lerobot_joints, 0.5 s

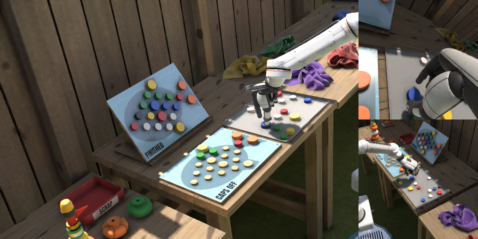R joints -31 6 115 -59 51 71, 578 202 870, 1 1 -100, 92 -40 1, 28, tips 21 32 176, 22 101 178, 9 61 105, -14 58 94, -31 56 84. Torso joints 374. Base. Camera -575 1289 1764, 75 -46 -47, -58 -80 -16
{"j1.pos": -31.2, "j2.pos": 6.4, "j3.pos": 115.2, "j4.pos": -58.5, "j5.pos": 50.9, "j6.pos": 70.9, "grip.pos": 21, "thumb_x.pos": 20.9, "thumb_y.pos": 32.0, "thumb_z.pos": 176.0, "index_x.pos": 21.8, "index_y.pos": 101.4, "index_z.pos": 177.8, "middle_x.pos": 8.8, "middle_y.pos": 61.4, "middle_z.pos": 105.2, "ring_x.pos": -13.7, "ring_y.pos": 57.6, "ring_z.pos": 93.6, "little_x.pos": -30.6, "little_y.pos": 55.6, "little_z.pos": 84.3, "t1.pos": 374.4, "forward.pos": 0.0, "left.pos": 0.0, "turn_left.pos": 0.0}

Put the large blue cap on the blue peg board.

{"j1.pos": -30.9, "j2.pos": 6.6, "j3.pos": 115.6, "j4.pos": -59.5, "j5.pos": 51.9, "j6.pos": 71.8, "grip.pos": 21, "thumb_x.pos": 21.1, "thumb_y.pos": 32.2, "thumb_z.pos": 176.1, "index_x.pos": 21.6, "index_y.pos": 100.6, "index_z.pos": 177.7, "middle_x.pos": 8.7, "middle_y.pos": 61.6, "middle_z.pos": 105.6, "ring_x.pos": -13.7, "ring_y.pos": 57.7, "ring_z.pos": 93.0, "little_x.pos": -29.8, "little_y.pos": 55.6, "little_z.pos": 84.3, "t1.pos": 374.4, "forward.pos": 0.1, "left.pos": -0.1, "turn_left.pos": 0.0}
